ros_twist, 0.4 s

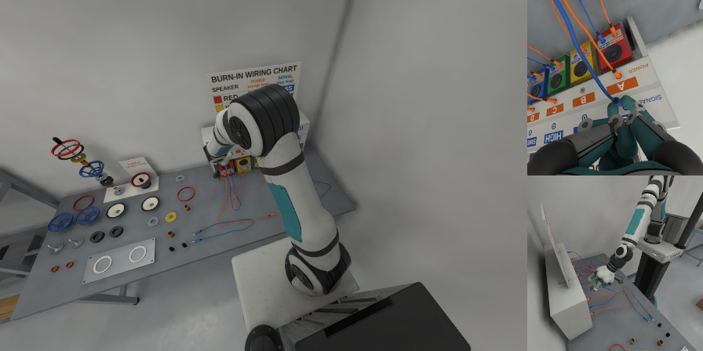R 681 151 249, 63 -12 -77, 78 16 61, 28, tips 0 40 61, -15 10 71, 14 8 143, -8 5 141, 11 0 75. Base. Camera 13 164 918, 57 -20 -80, -33 -94 0

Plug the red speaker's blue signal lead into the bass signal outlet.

twist: {linear: {x: 0.032, y: -0.003, z: 0.005}, angular: {x: -0.06, y: 0.08, z: 0.08}}
gripper: {position: 0.012}
thumb: {thumb_x: 0.000, thumb_y: 0.000, thumb_z: 0.000}
index: {index_x: 0.000, index_y: 0.000, index_z: 0.000}
middle: {middle_x: 0.000, middle_y: 0.000, middle_z: 0.000}
ring: {ring_x: 0.000, ring_y: 0.000, ring_z: 0.000}
little: {little_x: 0.000, little_y: 0.000, little_z: 0.000}
cmd_vel: {linear: {x: 0.000, y: 0.000}, angular: {z: 0.000}}
